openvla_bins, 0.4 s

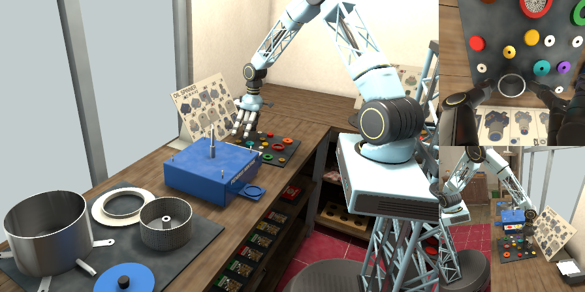R 149 -84 1655, -4 90 44, -47 37 -80, 64, tips 0 -45 176, 30 125 157, 0 42 178, -30 122 159. Base. Camera 755, 1 -89 -46

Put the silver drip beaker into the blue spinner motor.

128 132 130 128 128 128 63 128 134 128 128 127 129 128 122 128 128 127 129 128 128 128
